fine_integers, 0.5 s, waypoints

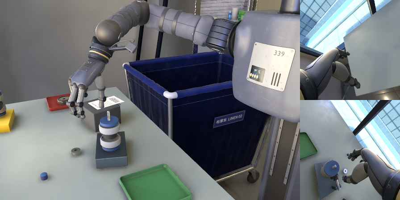R 562 -226 158, -1 -1 -100, 93 36 -1, 62, tips 15 8 124, 24 84 125, 6 85 125, -10 40 66, -21 39 60. L 466 362 229, 0 0 -100, -100 0 0, 96, tips 15 12 123, 21 -106 124, 4 -106 125, -13 -107 122, -28 -104 102. Base. Camera 764 430 465, -48 -79 -39, -85 52 -1
56230,-22555,15824,-17713,-25892,164,6165,1465,828,12425,2392,8443,12541,637,8542,12478,-983,4024,6577,-2137,3903,5982,46613,36211,22922,-22220,22209,6,9600,1504,1198,12309,2111,-10566,12424,402,-10620,12530,-1256,-10690,12154,-2816,-10437,10222,0,0,0

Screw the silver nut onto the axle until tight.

60901,-26905,5461,-11645,-29137,73,6160,1480,816,12425,2389,8462,12541,632,8606,12472,-984,4028,6592,-2069,3895,5909,46617,36254,22905,-22221,22210,5,9600,1503,1198,12309,2111,-10566,12424,402,-10620,12530,-1256,-10690,12154,-2816,-10437,10222,3,1,4
